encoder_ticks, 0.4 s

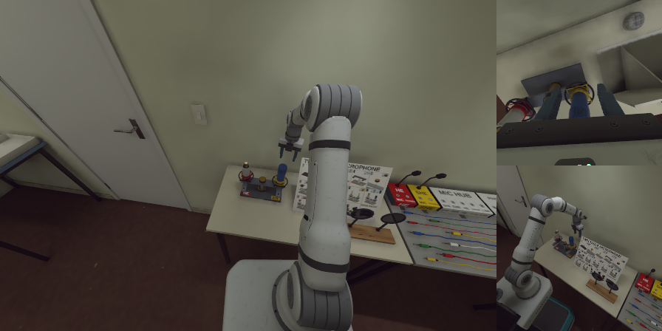R joints 5 40 90 0 50 17, 653 -53 236, 0 0 -100, -38 -93 0, 57. Torso joints 597. Base. Camera 4 150 849, 69 0 -72, 1 -100 0
2106,2507,3068,2047,2619,2242,57,597,0,0,2048

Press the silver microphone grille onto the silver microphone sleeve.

2154,2621,2964,2052,2610,2340,57,597,0,0,2048
